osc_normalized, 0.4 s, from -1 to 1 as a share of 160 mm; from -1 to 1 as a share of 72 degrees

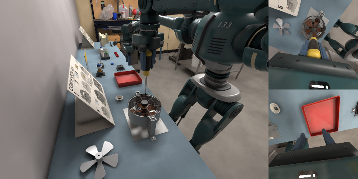R 411 -343 181, -1 -1 -100, -2 -100 1, 58. L 443 47 311, 0 1 -100, -96 -27 0, 30. Base. Camera 637 464 508, -26 -79 -56, -95 32 0

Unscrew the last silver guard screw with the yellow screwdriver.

[0.000, 0.000, 0.000, 0.000, 0.000, 0.000, -0.06, 0.004, 0.239, -0.011, -0.006, 0.007, -0.687, 1.00, 0.000, 0.000, 0.000]
